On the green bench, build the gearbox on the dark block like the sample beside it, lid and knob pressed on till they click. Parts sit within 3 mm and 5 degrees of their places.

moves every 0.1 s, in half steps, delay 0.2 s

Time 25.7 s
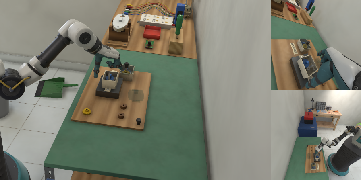C533 R486669548510599505585489551063t515494624i515599625m506543574r490540566l478539560e400669512

R474516444498506505500t501511486i501488484
R473522442498506505500t501510485i501490487
R473524442497506504500t501511489i502490493
R474524444497504504500t501512495i501491499
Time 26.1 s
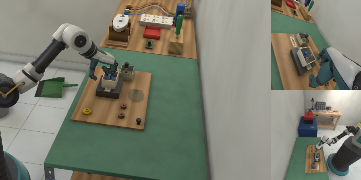C533 R482671538507600503587492548033t516512614i515578611m506543574r490540566l478539560e398670501

R472524445498504505500t501511498i501490500
R473524442498506505500t500501500i500500499
R473524442498506505500t500501499i500499499m500500498r500500498l501501498
R474524446500506504500t500504500i500497500m500500501r501500500l501500500
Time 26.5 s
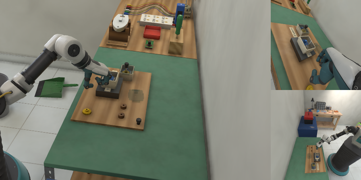C533 R476677526504600501589496545015t517525606i517567608m506543574r490540566l478539560e393669482

R476524449499504503500t500498500i501497501m500500501r501500500
R478522457497504504500t500500499i501494499m500500499r500500499l500500499
R483520466t501501500i499500500m500501500r499500501l500500501
R489518479i500499500r499500500l500501500
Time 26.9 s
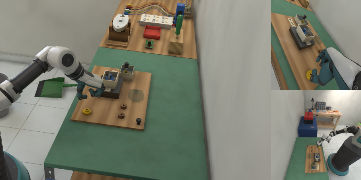C533 R472682514501600500591499542014t517525606i518566608m506543574r491540566l479539559e387661462

R493518490t501503501r500500501l500500501
R497510499500502500500t500501500i501498500
Rt500503499i501495499m500500498r500500498l500500498
Rt500501500i500499500m500500501r500501500l501500500
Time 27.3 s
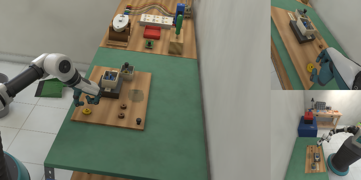C533 R470686510500600500591500541012t518527606i518565607m506544574r490540566l479539559e384655453

Rt500501500i499501500r500500501l500500501
Ri499503501
hold
hold
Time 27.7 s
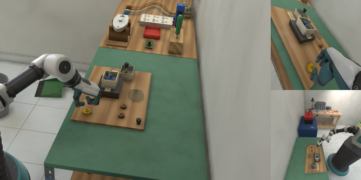C533 R470687510500600500592500540009t518529606i518563607m506544574r490540566l479539559e384656454

R499498503
hold
hold
hold
R497514499
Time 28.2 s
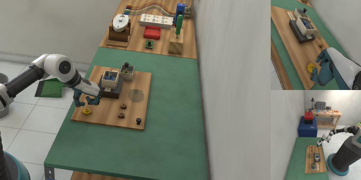C533 R470687510500600500592500540010t518529606i518565608m506544575r490540566l478539560e384656454

R497528499
R496534500
R498526501
R498516501
hold
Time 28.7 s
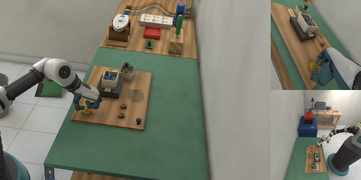C533 R470692510500600500592500540010t518529606i518565608m506544575r490540566l478539560e382659456

hold
Rt500505500i500495500
hold
hold
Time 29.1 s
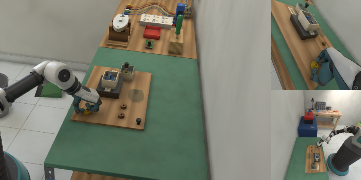C533 R470694510500600500592500540009t518529606i518564607m506544575r490540566l478539560e381660457

Rt500497500i501496500
Rt500497500i500500501
Rt500500499i500499499m500500499r500500499l501500499
Rt500503499i500498499m500500497r500500497l501500497
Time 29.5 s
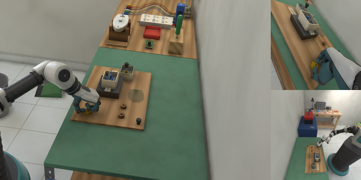C533 R470694510500600500592500540004t518533606i518560607m506544574r490540566l478539560e381660457

Rt500504499i500497499
Rm500500497r500500497l501500497
Rt500503499i500497499m500500497r500500497l501500497
Rm500500497r500500497
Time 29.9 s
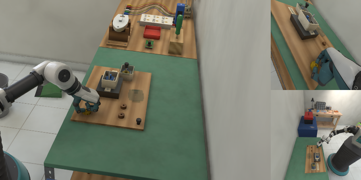C533 R470694510500600500592500540003t517533606i518558607m506544572r490540564l479539557e381660457

Rt500503499m500500497r500500497l500500498
R499494503m500500497r500501497l500501498
R499488503
R500480504i501496499m500500497
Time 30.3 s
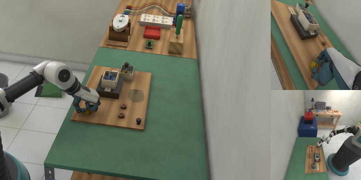C533 R470694510500600500592500540002t517534606i518558607m506544568r490540561l479539554e381660457

R501472506m500501498r499501499l500501499
R507466519500498500500
R516460537500496500500
R525454557500496500500
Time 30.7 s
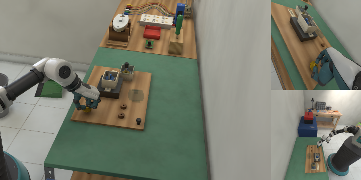C533 R470690511500600500592500540002t517534606i519558608m506544565r490541558l479541553e382659457

R532450571498496501500
R535448581498494501500
R537448585500494500500
R537448585499494498500
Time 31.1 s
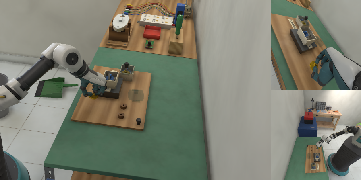C533 R476681523500600500590500543002t517534606i519558608m506545565r490541558l479541552e390667474

R536446583499494498500
R533450577
R531458569500496500500
R522476552500496500500
